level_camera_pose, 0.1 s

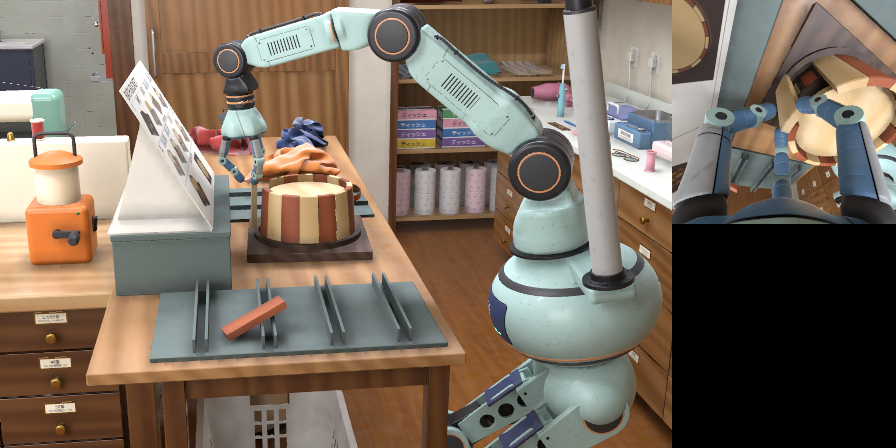R -185 479 1865, 9 100 0, 99 -9 7, 31, tips 0 -19 143, 24 10 145, -23 9 145. Base. Camera 633, 0 30 95, 100 0 0
R454620716509600500599491507031t500500500i500500500m500500500 B500500500

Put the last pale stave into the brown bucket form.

R455620716512599500599488507016i489498496m511498496
